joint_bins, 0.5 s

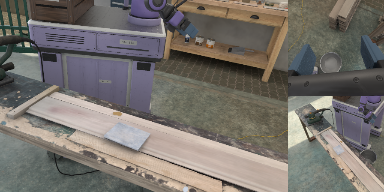R joints 77 32 -9 136 84 61 1, 420 -471 1024, 82 5 -57, 20 -96 20, 87. Camera 227 -1479 1285, 3 86 -50, 100 2 9

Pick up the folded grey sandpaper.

138 141 124 119 180 123 141 227
